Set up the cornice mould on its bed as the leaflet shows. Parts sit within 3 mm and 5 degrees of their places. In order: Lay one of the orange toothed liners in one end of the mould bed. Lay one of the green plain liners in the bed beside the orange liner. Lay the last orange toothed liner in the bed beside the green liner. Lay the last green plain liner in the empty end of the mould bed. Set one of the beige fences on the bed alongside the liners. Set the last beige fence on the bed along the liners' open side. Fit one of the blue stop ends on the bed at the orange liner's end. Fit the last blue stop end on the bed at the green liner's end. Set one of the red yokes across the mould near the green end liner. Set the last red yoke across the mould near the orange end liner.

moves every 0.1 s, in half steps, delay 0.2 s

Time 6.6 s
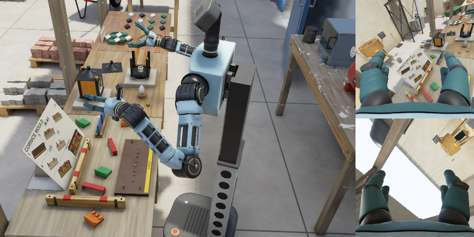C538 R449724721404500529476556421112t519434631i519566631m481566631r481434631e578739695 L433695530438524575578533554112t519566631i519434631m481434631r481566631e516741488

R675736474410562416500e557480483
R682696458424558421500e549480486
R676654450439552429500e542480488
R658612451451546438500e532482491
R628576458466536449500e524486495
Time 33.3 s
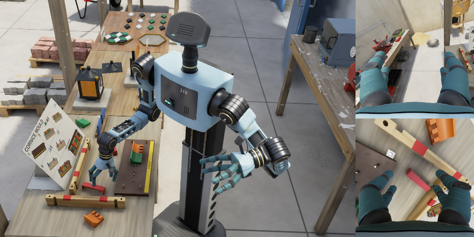C538 R419810524485598486418479447082t519451631i519549631m481549631r481451631e465760594 L533695431408524468477533591112t519566631i519434631m481434631r481566631e602741495

B520493529
B510497514
hold
hold
hold
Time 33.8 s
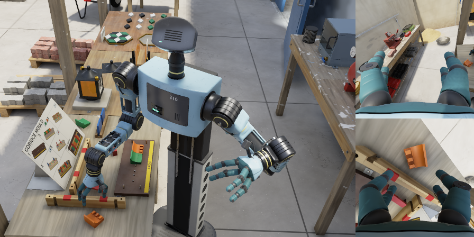C538 R414810505486598484425479437082t519451631i519549631m481549631r481451631e455760584 L538695426413524458466533588112t519566631i519434631m481434631r481566631e599741497

hold
hold
R498502492502496498500
R499504486506492496500
R499508476510486494500
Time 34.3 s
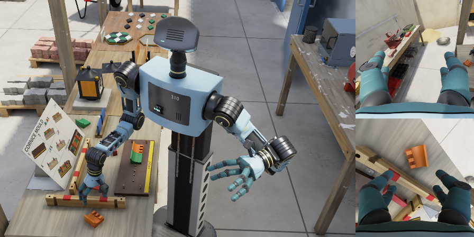C538 R414810506486598484425479438082t519451631i519549631m481549631r481451631e454760583 L539695426412524458466533588112t519566631i519434631m481434631r481566631e600741497

R499516470514482491500
R498526462516478489500
R498534462517476487500
R496538466517478487500
R499538474514482489500
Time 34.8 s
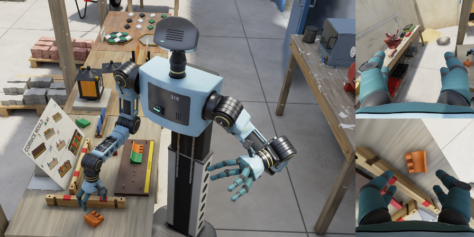C538 R414814499493599492432489427082t519451631i519549631m481549631r481451631e448761572 L539695427412524458466533588112t519566631i519434631m481434631r481566631e600741497

R499534484510488494500
R502530494
R500520500
R500512502
hold
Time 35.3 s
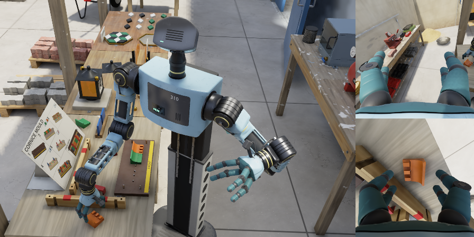C538 R415822495500600501440500420082t519451631i519549631m481549631r481451631e444760565 L539695426412524458466533588112t519566631i519434631m481434631r481566631e600741497

R498502502
hold
hold
hold
R500514506500498498500t500506500i500495500m500495500r500504500
R502532508
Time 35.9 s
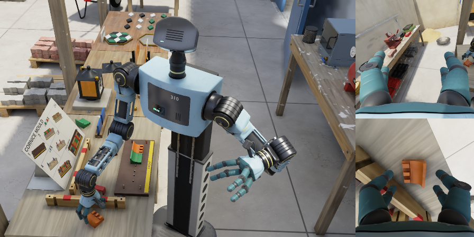C538 R414823495500600500440500420082t519451631i519549631m481549631r481451631e444760565 L539695427412524458466533588112t519566631i519434631m481434631r481566631e600741497

R500548508i500495500m500495500r500504500
R500554506t500503500i500496500m500496500r500504500
R500548504t500504500i500496500m500495500r500504500
R500538502t500509500i500488500m500488500r500512500
R500524502t500500501i500499500m500499500r500502500
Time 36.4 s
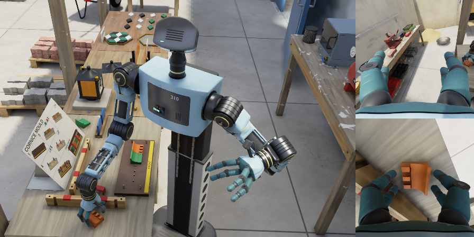C538 R415832496501600501441501420070t519458631i519543631m481543631r481456631e443760564 L539695427412524458466533588112t519566631i519434631m481434631r481566631e600741497

R500512502t500498500m500502500
hold
R498502502
Rt500499500
R498500502
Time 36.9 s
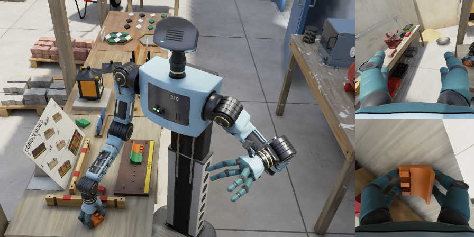C538 R415835495501600500441501420067t519458631i519542631m481542631r481459631e443759563 L539695427412524458466533588112t519566631i519434631m481434631r481566631e600741497

hold
Rt500505500i500495500m500495500r500505500
hold
Rt500505500i500495500
Rt500505500i500495500m500495500r500505500
Rt500505500i500495500m500495500r500505500
Rt500505500i500495500m500495500r500505500
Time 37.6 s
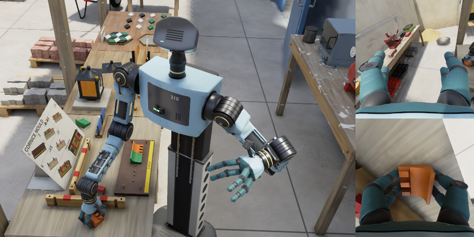C538 R415835496501600500441501420056t519464631i519536631m481537631r481464631e443759563 L539695427412524458466533588112t519566631i519434631m481434631r481566631e600741497

Rt500503500
Rt500508499i500486498m500487498r500513498
Rt500514497i500477495m500477495r500522495
Rt500516496i500475494m500475494r500524494
R500496502
R500482502t500515497
R500464502
R506446504498504502500
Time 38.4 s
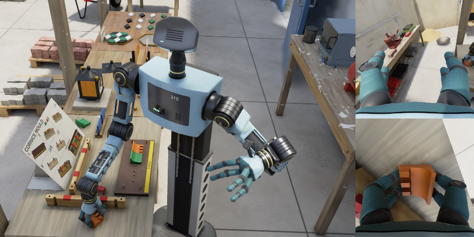C538 R415835495501600500441501420052t519466630i519535631m481535631r481466631e443759563 L539695426412524458466533588112t519566631i519434631m481434631r481566631e600741497

R514434507496508502500
R529428515494514502500
R543428522492522502500
R557434529490528502500
R566442537490532502500
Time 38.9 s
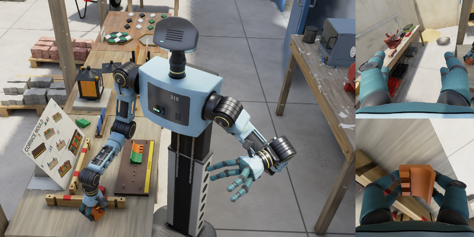C538 R419821497499600497435497424052t519466630i519535631m481535631r481466631e448761570 L539695426412524458466533588112t519566631i519434631m481434631r481566631e600741497

R568454541490532502500
R564466543492532500500
R554478536492526500500
R539486528494520500500
R523492517
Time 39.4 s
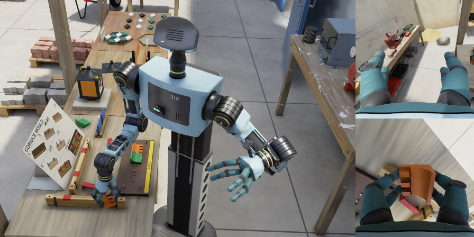C538 R432811505495599490419491442052t519466630i519535631m481535631r481466631e462760581 L539695427412523458466533588112t519566631i519434631m481434631r481566631e600741497

R510498510
hold
R500500502
hold
B499500499
B492497490
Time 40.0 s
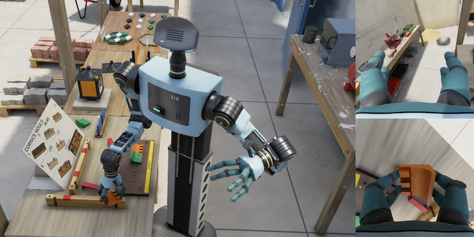C538 R435811507495599489417490446052t519466630i519535631m481535631r481466631e465759584 L539695427412524458466533588112t519566631i519434631m481434631r481566631e600741497

B478492474
B463486457
B453483445
B449481440
B451482442
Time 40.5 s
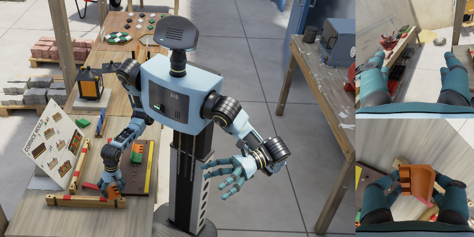C538 R434811524494599490412490453052t519466630i519535631m481535631r481466631e472759604 L529696434409524466475533591112t519566631i519434631m481434631r481566631e595741502

B459485451
B472490466
B487495484
hold
hold
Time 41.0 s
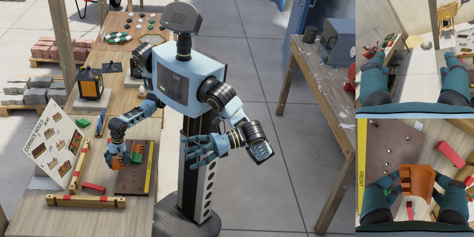C538 R435810562492599490405489469052t519466630i519535631m481535631r481466631e484759628 L514694459404523482490534594112t519566631i519434631m481434631r481566631e591740509

hold
hold
hold
hold
hold
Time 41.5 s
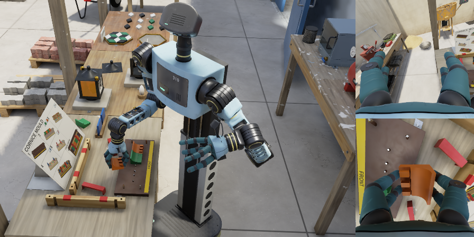C538 R435811560492599491405490469052t519466630i519535631m481535631r481466631e484759628 L513695456404524482491533594112t519566631i519434631m481434631r481566631e591741509

hold
hold
hold
hold
R510500510500506498500
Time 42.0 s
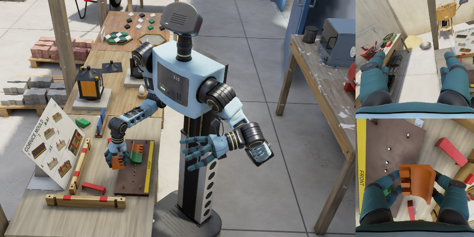C538 R435811561492599491405490469052t519466630i519535631m481535631r481466631e484759628 L513695456404524482491533594112t519566631i519434631m481434631r481566631e591741509

R523500517500512496500
R537502528502520494500
R548506538502526492500
R556510548503530488500
R562514549505534488500
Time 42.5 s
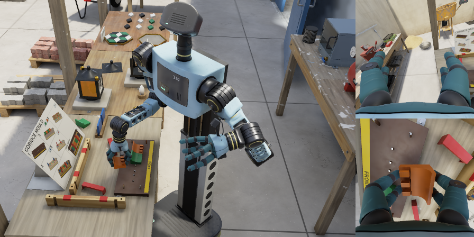C538 R439811564494599492403492477052t519466630i519535631m481535631r481466631e489757630 L513695456404524482491533594112t519566631i519434631m481434631r481566631e591741509

R564514541508532490500e543478524
R561514529510528494500e527484525
R549518516510520496500e513490517
R532522509508512498500
R516520503
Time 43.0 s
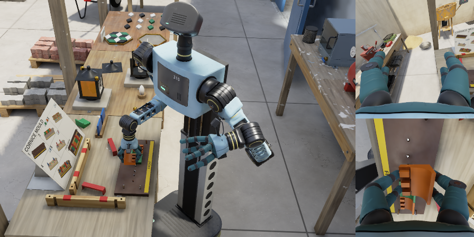C538 R452814572499600497400499499052t519466630i519535631m481535631r481466631e498753635 L514695457404523482491533594112t519566631i519434631m481434631r481566631e591741509

R506514502
hold
hold
hold
R498514502498500502500
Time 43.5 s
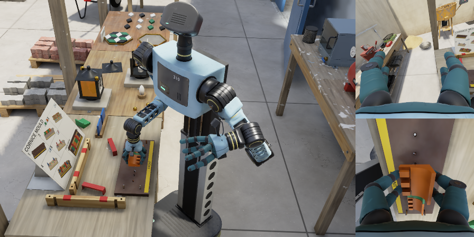C538 R456817572500600500400500503052t519466630i519535631m481535631r481466631e498753635 L514695457404523482491533594112t519566631i519434631m481434631r481566631e591740509

R498530500498500504500
R500542502
R500546502498500502500
R500542504
R500536504
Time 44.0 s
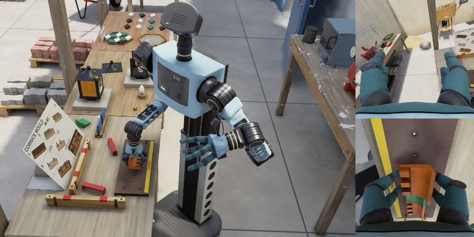C538 R455824572498600500400498503052t519466630i519535631m481535631r481466631e497753635 L514695457404523482491533594112t519566631i519434631m481434631r481566631e591740509

R498528504
R498524504
R498518502
R500514502
R500508502
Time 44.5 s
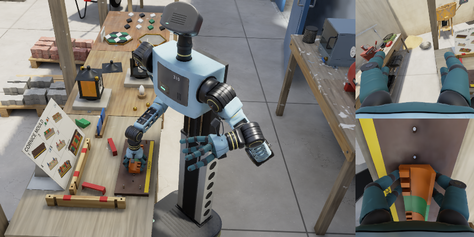C538 R455831573498600499400498503052t519466630i519535631m481535631r481466631e496754635 L514695457404523482491533594112t519566631i519434631m481434631r481566631e591740509

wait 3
R500508502t500507499i500487498m500487498r500512498
Rt500501500i500501500m500501500r500501500
Rt500498500i500502500m500502500r500498500
R500504502t500496500i500504500m500504500r500496500
R500490502t500489500i500509500m500509500r500488500
R500474502t500485501i500515500m500514500r500482501
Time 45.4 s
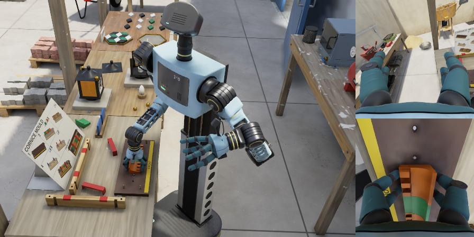C538 R455831573499600499400499503057t519464630i519538631m481538631r481465630e496754634 L514695457404523482491533594112t519566631i519434631m481434631r481566631e591740509

R500454502t500489500i500510500m500510500r500485500
R496440504t500495500r500493500
R481438521498496502500r500499500
R462444542496492502500
R437458565494486504500
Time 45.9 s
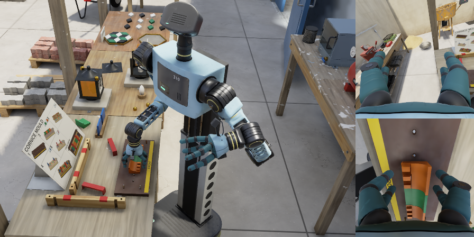C538 R455822574498600498400498503082t519451631i519549631m481549631r481450631e498753636 L514695457404523482491533594112t519566631i519434631m481434631r481566631e591740509

R420470584492480506500r500501500
R408478592492478508500
R404482596494476510500
R404484594499474512500e451480576
R404484594501472514500
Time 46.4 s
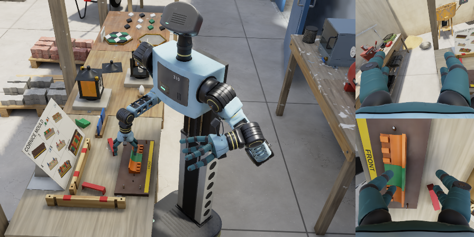C538 R438815590494600493401493489082t519451631i519549631m481549631r481451631e492750650 L513695457404523482491533594112t519566631i519434631m481434631r481566631e591740509

R406484594505472516500
R406482594507472516500
R406482594509470514500
R406482596509470512500
R408484598508470510500
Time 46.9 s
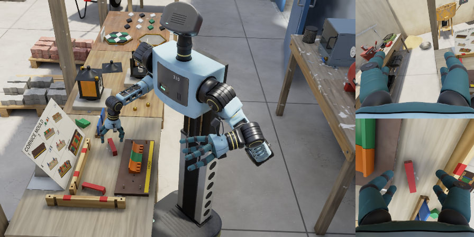C538 R417811611485599493407484468082t519451631i519549631m481549631r481451631e481744665 L513695457404523482491533594112t519566631i519434631m481434631r481566631e591741509

R408486598506472508500
R410488598506472506500
R410492600504472504500
R413496602504470504500
R414500602502470502500
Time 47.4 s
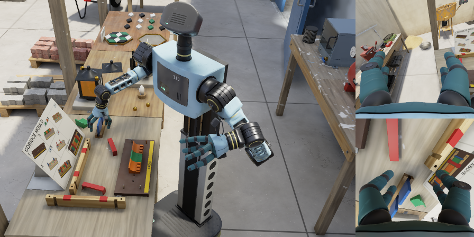C538 R397808632482598494417481447082t519451631i519549631m481549631r481451631e470736674 L513695457404523482491533594112t519566631i519434631m481434631r481566631e591741509

R417508604500470502500
R418514602498470502500
R424522596494472504500
R434528587492472502500
R443534577490476502500
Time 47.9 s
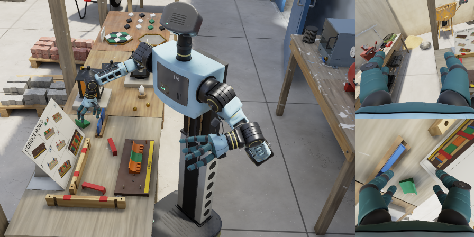C538 R379810654483598488432480430082t519451631i519549631m481549631r481451631e458731677 L513695457404523482491533594112t519566631i519434631m481434631r481566631e591741509

R453536566490480502500
R464536554492484502500
R474532539494488502500
R485528525498492502500
R493522514498494502500
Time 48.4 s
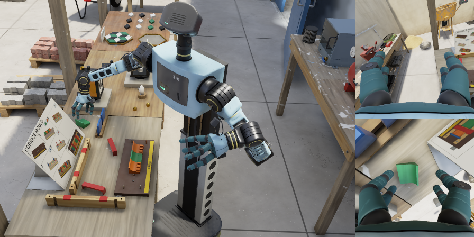C538 R369818668484596478443473422082t519451631i519549631m481549631r481451631e447733672 L513695457404524482491533594112t519566631i519434631m481434631r481566631e591741509

R498516508
R500508504
R500504500
hold
hold
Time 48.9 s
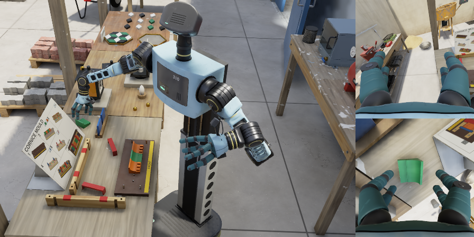C538 R367821670484596477446472421082t519451631i519549631m481549631r481451631e444734669 L513695457404524482491533594112t519566631i519434631m481434631r481566631e591741509

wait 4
R502498500
hold
hold
hold
R502512498502500500500t500505500i500495500m500495500r500505500
R502526498502502498500
R502542500r500505500
R500550500t500505500i500494500m500494500r500506500
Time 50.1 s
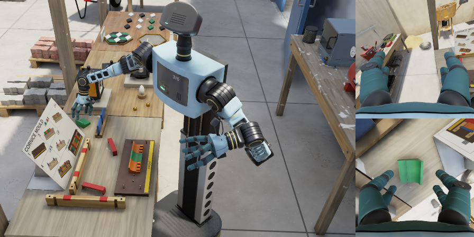C538 R368822670484596478445472421078t519453631i519547631m481547631r481452631e443735668 L513695457404524482491533594112t519566631i519434631m481434631r481566631e591741509

R502548500t500501500i500499500m500499500r500501500
R502538498
R502524500i500501500r500499500
R500512500
hold
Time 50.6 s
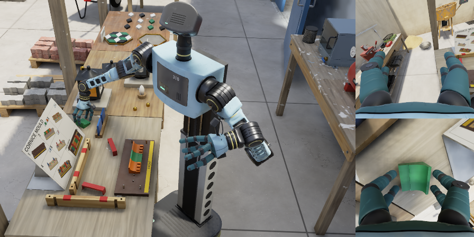C538 R368832669485596478444473421071t519457631i519543631m481543631r481457631e438738661 L513695457404524482491533594112t519566631i519434631m481434631r481566631e591741509

hold
hold
Rt500506500i500495500m500495500r500505500
hold
Rm500495500r500505500
Rt500505500i500495500m500495500r500505500
